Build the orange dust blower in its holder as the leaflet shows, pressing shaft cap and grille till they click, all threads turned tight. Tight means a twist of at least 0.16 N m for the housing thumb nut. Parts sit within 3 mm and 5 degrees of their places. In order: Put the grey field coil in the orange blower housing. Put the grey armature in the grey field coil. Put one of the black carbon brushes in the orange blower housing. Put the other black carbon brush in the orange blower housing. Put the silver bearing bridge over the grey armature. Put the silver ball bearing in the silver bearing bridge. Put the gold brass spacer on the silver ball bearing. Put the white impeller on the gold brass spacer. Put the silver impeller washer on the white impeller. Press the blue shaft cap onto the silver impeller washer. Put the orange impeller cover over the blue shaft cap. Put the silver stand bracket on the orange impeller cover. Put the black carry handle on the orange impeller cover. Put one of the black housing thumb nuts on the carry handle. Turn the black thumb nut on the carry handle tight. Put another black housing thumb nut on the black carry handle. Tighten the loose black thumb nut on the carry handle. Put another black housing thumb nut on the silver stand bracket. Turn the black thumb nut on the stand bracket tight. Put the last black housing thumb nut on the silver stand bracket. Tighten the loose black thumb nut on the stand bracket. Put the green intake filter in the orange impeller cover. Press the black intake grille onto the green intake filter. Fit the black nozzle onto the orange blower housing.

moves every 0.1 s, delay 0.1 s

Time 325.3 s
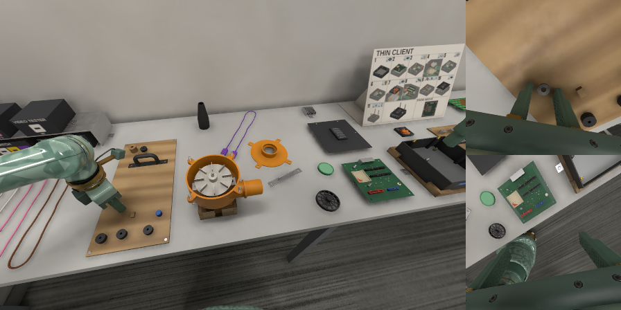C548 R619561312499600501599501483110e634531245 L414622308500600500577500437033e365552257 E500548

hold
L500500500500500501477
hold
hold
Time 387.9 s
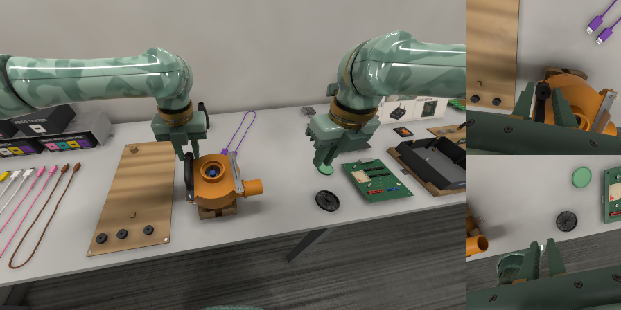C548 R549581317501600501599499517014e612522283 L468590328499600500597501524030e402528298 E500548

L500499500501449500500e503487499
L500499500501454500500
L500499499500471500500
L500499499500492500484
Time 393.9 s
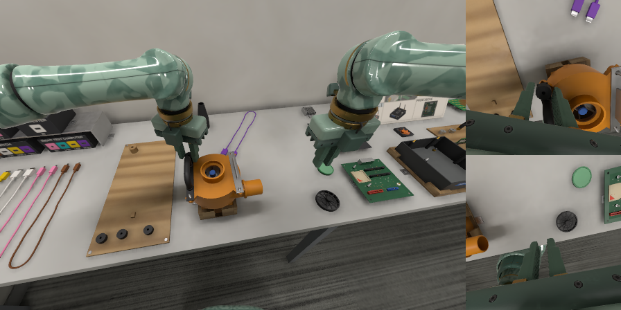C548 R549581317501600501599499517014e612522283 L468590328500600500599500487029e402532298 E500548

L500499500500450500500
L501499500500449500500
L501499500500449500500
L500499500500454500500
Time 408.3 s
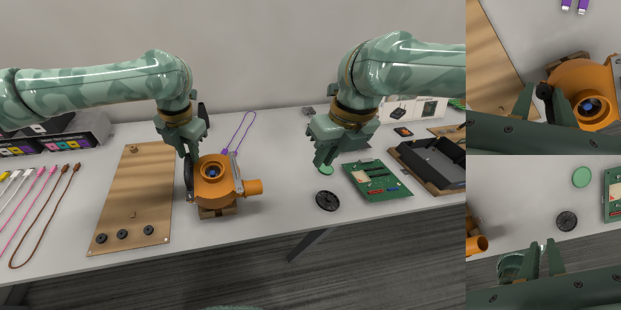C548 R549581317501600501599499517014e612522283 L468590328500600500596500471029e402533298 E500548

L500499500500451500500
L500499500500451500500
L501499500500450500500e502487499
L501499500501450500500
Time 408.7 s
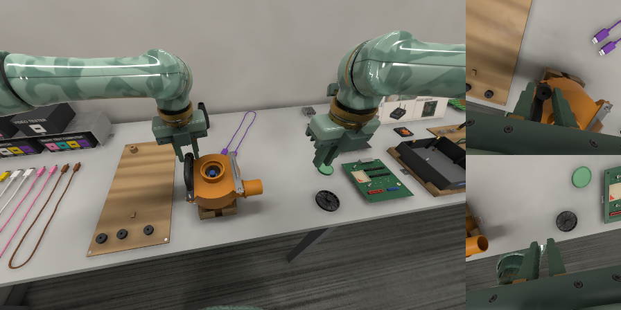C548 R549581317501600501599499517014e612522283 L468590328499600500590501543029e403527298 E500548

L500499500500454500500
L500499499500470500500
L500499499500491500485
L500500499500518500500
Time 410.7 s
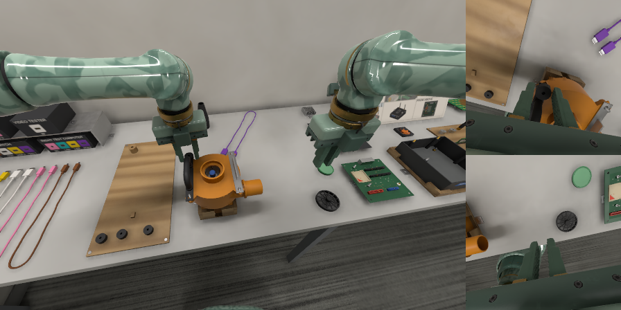C548 R549581317501600501599499517014e612522283 L468590328499600500590501543029e403527298 E500548

L500499499500454500500
L500499499501470500500
L500499499500491500485
L500500499500518499500
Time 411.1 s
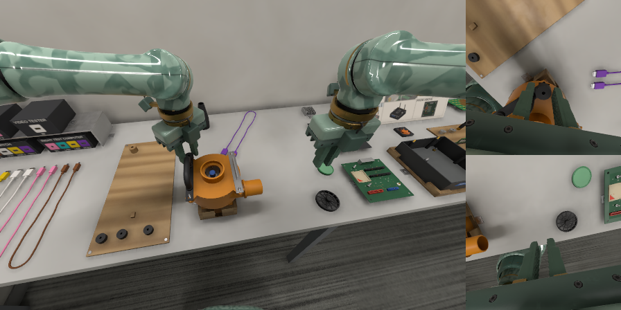C548 R549581317501600501599499517014e612522283 L468590328499600500563501577023e404523297 E500548

L500500499500539500500
L500500499500548500500
L500500499500551500500
L500500499500551500500
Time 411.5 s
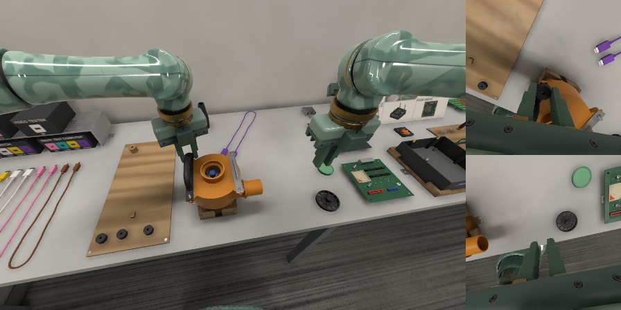C548 R549581317501600501599499517014e612522283 L468590327500600500597500523022e402528298 E500548

L500500499500551500500
L500500499500551500500
L500500499500548500500e499519501
L500499499500489500500
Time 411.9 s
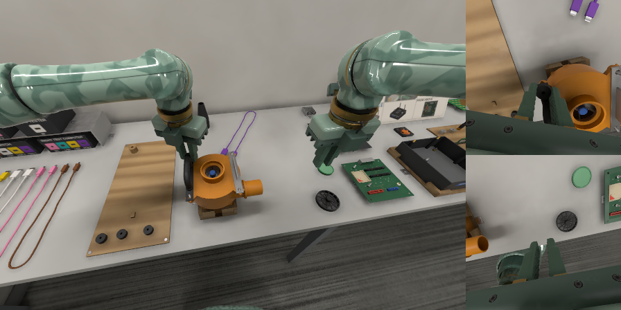C548 R549581317501600501599499517014e612522283 L468590328500600501588500452022e401535298 E500548

hold
hold
hold
hold
hold
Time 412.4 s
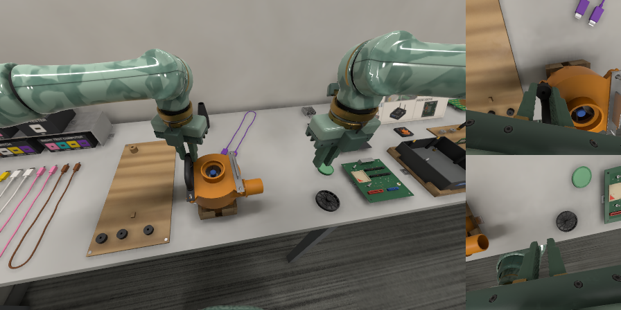C548 R549581317501600501599499517014e612522283 L468590327500600500597500477021e402533298 E500548

L500499500500499500510
L500499500500499500509
hold
hold
L500498499
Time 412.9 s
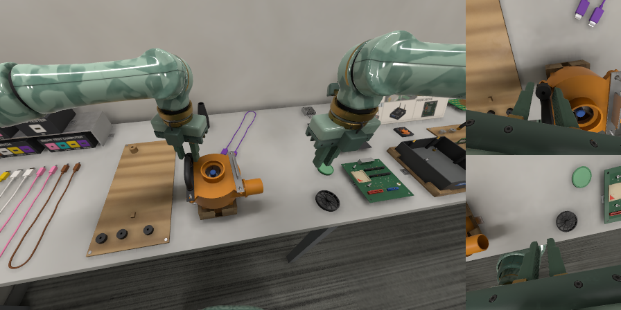C548 R549581317501600501599499517014e612522283 L468590328500600500597500477030e402533298 E500548

L500489499
L500478498
L501467493
L501460486
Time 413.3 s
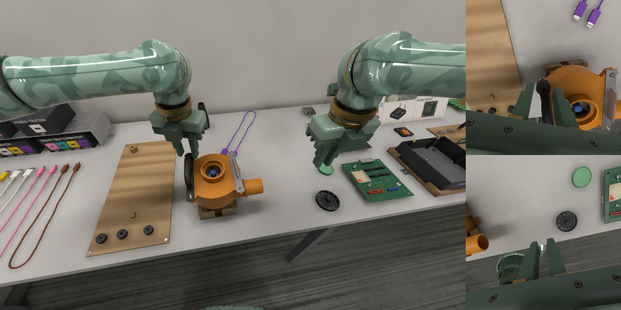C548 R549581317501600501599499517014e612522283 L468584327500600500597501478030e402527297 E500548

L501461478
L501469474
L500486480
L500503488
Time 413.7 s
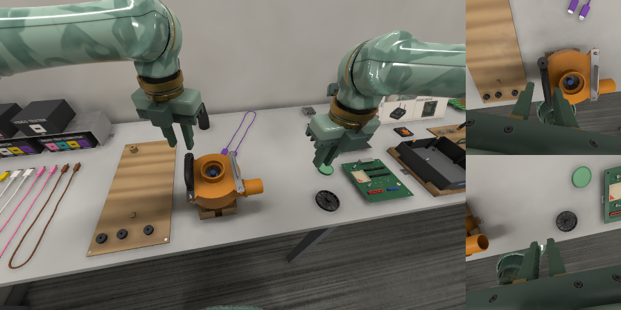C548 R549581317501600501599499517014e612522283 L468569318499600501597501478030e400517294 E500548

L500507495
hold
L500500499500500499500
hold
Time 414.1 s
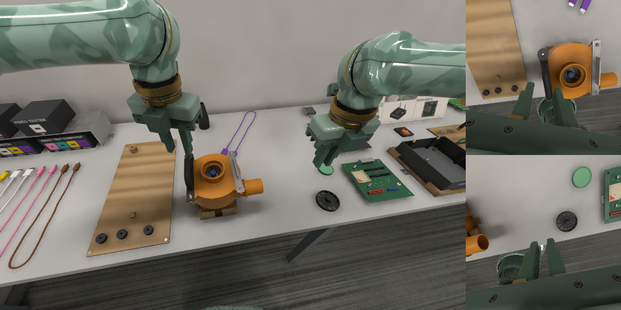C548 R549581317501600501599499517014e612522283 L468571316499600500597501478030e399518294 E500548

hold
hold
B499496504
B497489511
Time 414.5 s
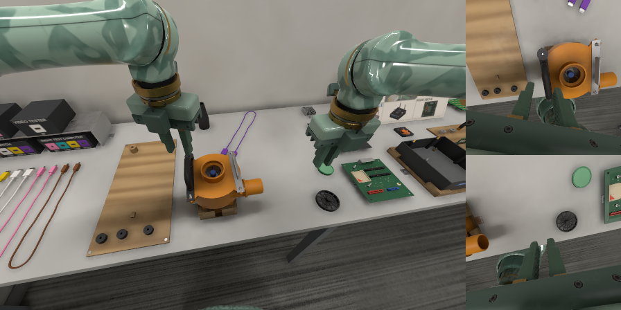C548 R549581317501600501599499517014e612522283 L468571316500600500597500478030e399519294 E500548

L501499499 B496481519
B495473527
B493466533
B492460540
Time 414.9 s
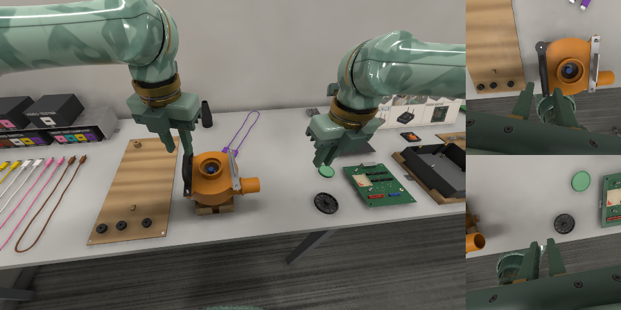C548 R549581317501600501599498517014e612522282 L469571316500600500597500478030e399519294 E500548

B491456544
B490452547
B490450550
B490448553
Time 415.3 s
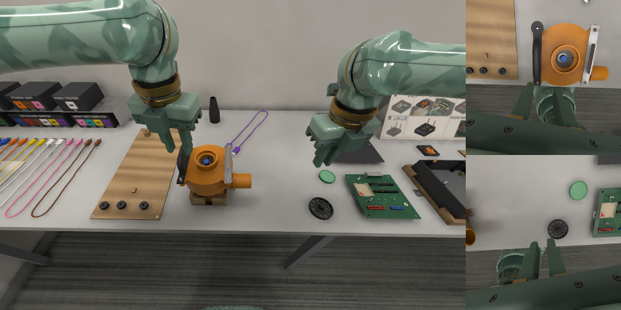C548 R549581317501600501599499517014e612522283 L468571316500600501597500478030e399519294 E500548

B490447553
B490448551
B491452547
B492455544
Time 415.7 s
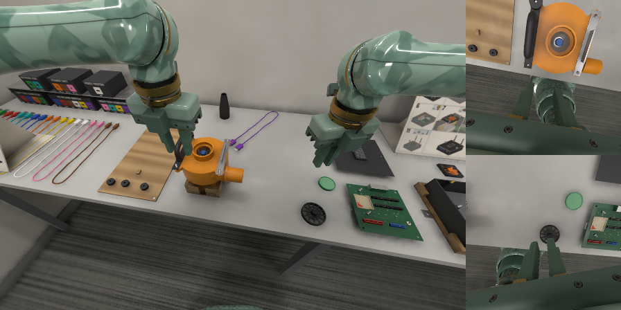C548 R549581317501600501599499517014e612522283 L468571316500600501597500478030e399519294 E500548

B492460540
B493467533
B494474526
B496481519
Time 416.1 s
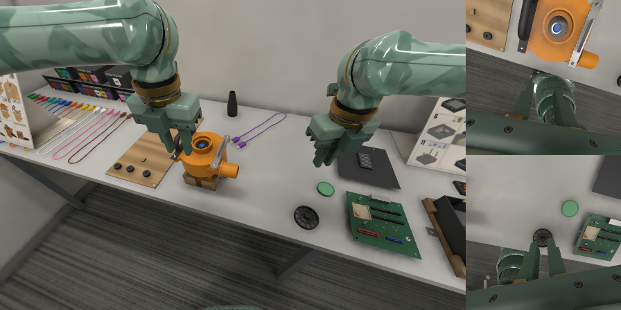C548 R549581317501600501599499517014e612522283 L468571316500600501597500478030e399519294 E500548

B498489512
B499495505
hold
hold
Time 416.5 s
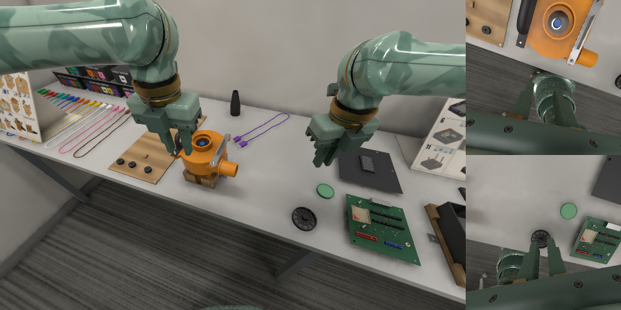C548 R549581317501600501599499517014e612522283 L468571316500600501597500478030e399519294 E500548

hold
hold
L491506504
L480514509
L470521514
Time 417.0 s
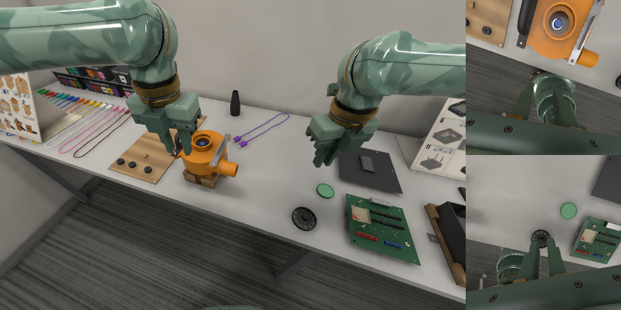C548 R549581317501600501599499517014e612522283 L466573318500600501597500478030e396521293 E500548

L464525518
L461526519
L461527519500500501503
L461528519
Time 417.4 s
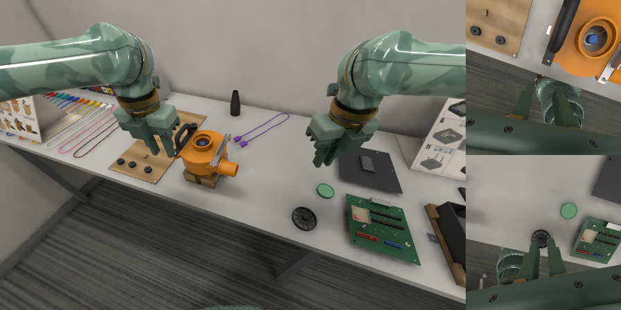C548 R549581317501600501599499517014e612522283 L451584325500600500597500477030e387531288 E500548

L461528519
L460527519
L460527519
L461527519
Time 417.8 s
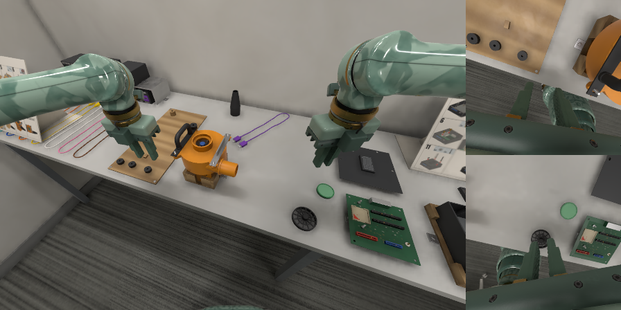C548 R549581317501600501599499517014e612522283 L434596334500600499597500477033e381540283 E500548

L461527520
L461526519
L464524517
L472519514
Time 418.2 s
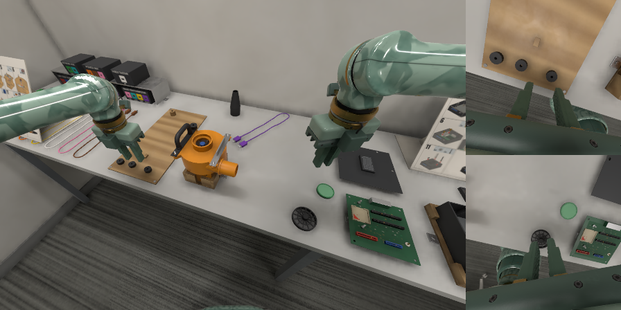C548 R549581317501600501599499517014e612522283 L417608342500600499597500477033e379546281 E500548

L481513510
L491506505
hold
hold
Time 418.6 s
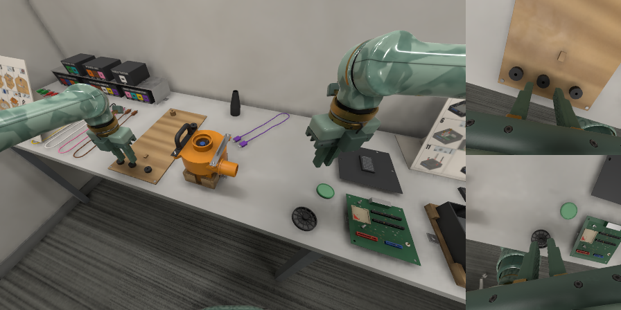C548 R549581317501600501599499517014e612522283 L410613346500600499597500477033e379548281 E500548

L501499500
hold
hold
L501507501
L501515502500500501500
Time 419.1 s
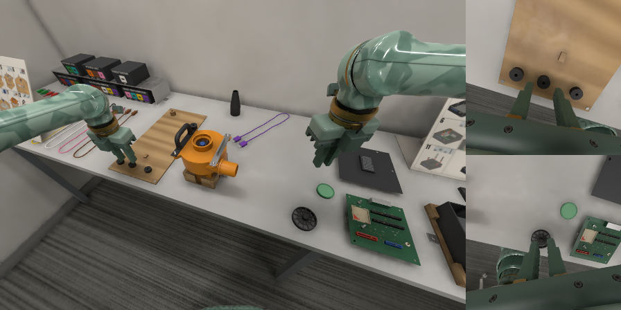C548 R549581317501600501599499517014e612522283 L410614346500600500597500478033e379549281 E500548

L500518501
L499515500
L500508499
L500503499
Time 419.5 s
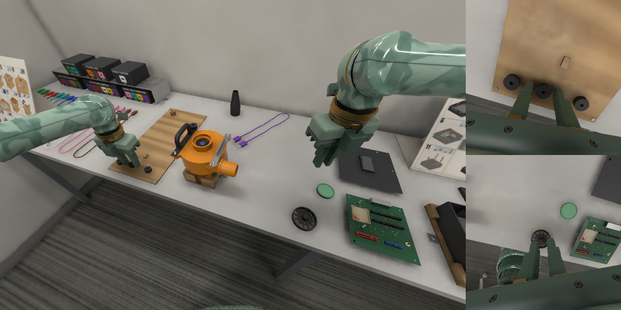C548 R549581317501600501599499517014e612522283 L410621347499600500597501478033e381552282 E500548

hold
hold
L500499499500500500480
hold
hold
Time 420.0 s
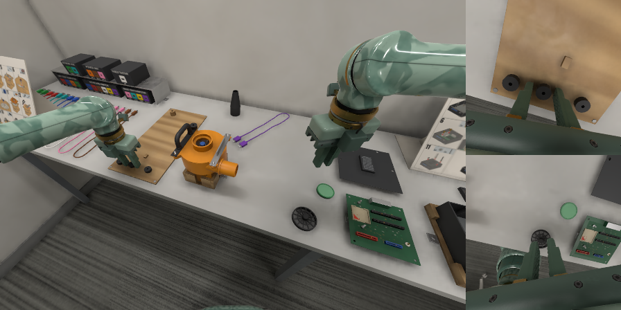C548 R549581317501600501599499517014e612522283 L410621347499600500597501478023e381552282 E500548

hold
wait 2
L502487499
L506474498500499500500
L519466495500495500500
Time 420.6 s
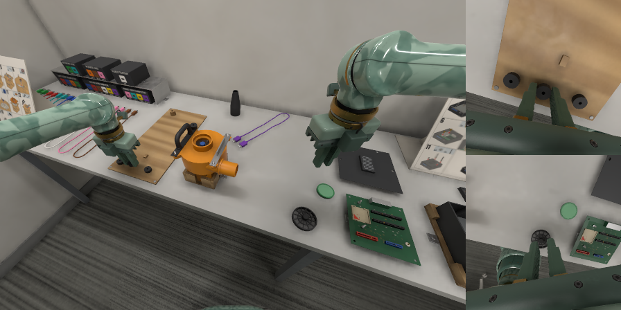C548 R549581317501600501599499517014e612522283 L411616346499600500598501478022e380549281 E500548

L532465491500491499500
L539465489500489500500
L541465488499489500500
L541466488499489500500
